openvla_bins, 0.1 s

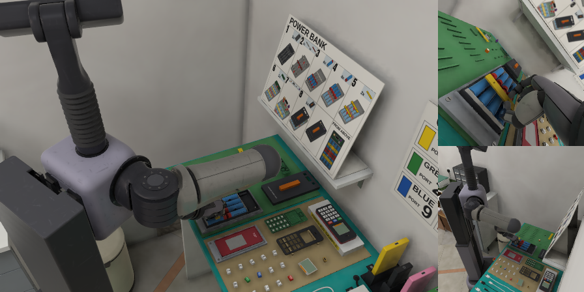R -7 218 1273, 21 60 77, 85 -50 16, 4, tips 15 26 90, 15 49 92, 5 37 53, -9 36 47. Base. Camera 1052, 0 -74 -67

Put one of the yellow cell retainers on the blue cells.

127 129 128 128 128 128 0 128 128 128 128 128 128 128 128 128 128 128 128 128 128 128
